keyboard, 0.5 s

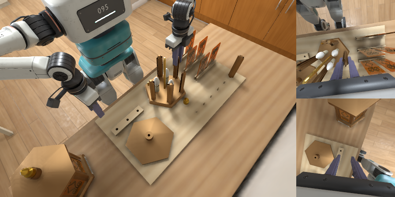R -255 567 296, 0 100 0, -79 0 62, 44. L 93 607 576, 0 100 0, 71 0 70, 20. Base. Camera 781, -7 85 52, 100 8 0

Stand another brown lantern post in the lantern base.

L> a1 f10 w1 x10
